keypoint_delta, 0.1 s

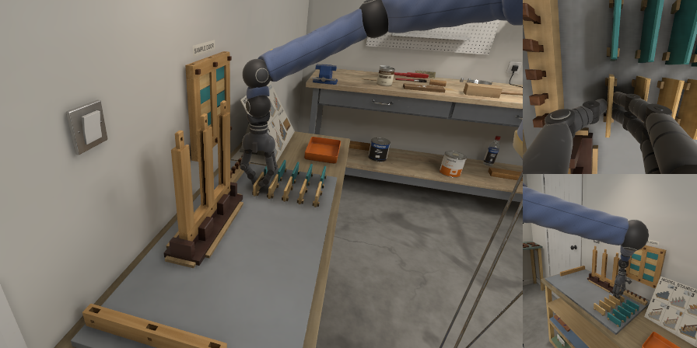R 12 578 1063, 4 100 -1, 96 -4 -28, 5, tips 0 -15 177, 15 13 179, -15 13 179. Base. Camera 637, 2 46 89, 100 -4 0

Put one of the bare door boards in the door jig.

R501495500504499498494500501t500509496i500493497m500496498 B500500500
